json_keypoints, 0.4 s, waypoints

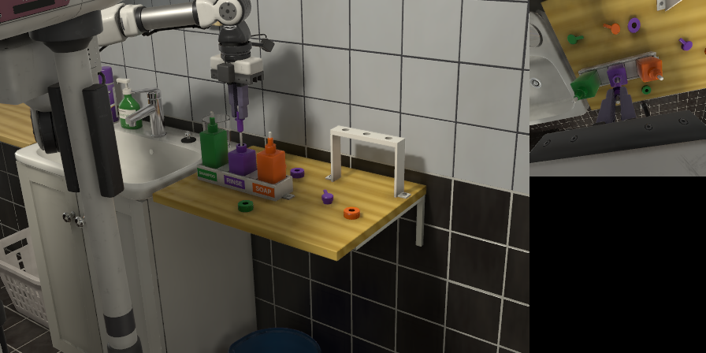R 626 -139 891, 0 0 -100, -23 -97 0, 10. Base. Camera -685 -855 1363, 82 42 -39, 43 -90 -5
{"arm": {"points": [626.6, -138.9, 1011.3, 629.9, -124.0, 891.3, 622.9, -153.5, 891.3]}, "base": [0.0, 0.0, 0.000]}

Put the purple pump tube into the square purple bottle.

{"arm": {"points": [626.5, -138.8, 969.8, 628.6, -129.0, 849.8, 623.9, -148.7, 849.8]}, "base": [-0.1, 0.0, 0.000]}
